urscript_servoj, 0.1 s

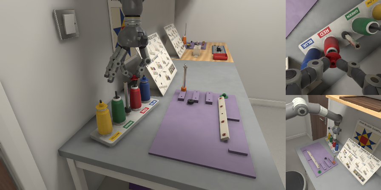R joints 18 63 20 57 -37 72 -64, 786 -100 180, 4 4 -100, 73 68 5, 10, tips 0 -18 175, 30 100 175, 0 15 177, -30 100 175. Torso joints 893. Base. Camera 511 503 404, 33 -83 -44, -94 -35 -4
servoj([0.3180, 1.1006, 0.3494, 0.9904, -0.6529, 1.2500, -1.1106])
rq_move(239)
set_thumb([0.000, -0.018, 0.175])
set_index([0.030, 0.100, 0.175])
set_middle([0.000, 0.015, 0.177])
set_ring([-0.030, 0.100, 0.175])
set_torso([0.893])
set_base([0.000, 0.000, 0.0000])

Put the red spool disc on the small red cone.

servoj([0.3181, 1.1085, 0.3486, 0.9921, -0.6506, 1.2366, -1.1051])
rq_move(255)
set_thumb([0.000, -0.009, 0.171])
set_index([0.030, 0.099, 0.175])
set_middle([0.000, -0.001, 0.171])
set_ring([-0.030, 0.099, 0.175])
